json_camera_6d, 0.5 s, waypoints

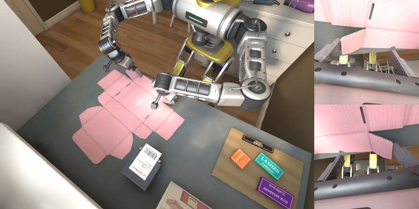R -132 -180 846, 41 38 83, -72 -43 55, 110. L 40 -51 764, 8 13 99, -74 -66 15, 110. Base. Camera 1459, -5 -49 -87
{"right": {"position": [-0.132, -0.180, 0.846], "rotation": [-0.563, 0.821, -0.095, -0.717, -0.427, 0.551], "gripper": 0.110}, "left": {"position": [0.040, -0.051, 0.764], "rotation": [-0.670, 0.741, -0.042, -0.738, -0.658, 0.148], "gripper": 0.110}, "base": [0.000, 0.000, 0.000]}

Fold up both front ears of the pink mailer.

{"right": {"position": [-0.115, -0.177, 0.829], "rotation": [-0.638, 0.721, -0.269, -0.713, -0.421, 0.561], "gripper": 0.030}, "left": {"position": [0.027, -0.070, 0.761], "rotation": [-0.670, 0.694, -0.262, -0.738, -0.660, 0.141], "gripper": 0.032}, "base": [0.000, 0.000, 0.000]}
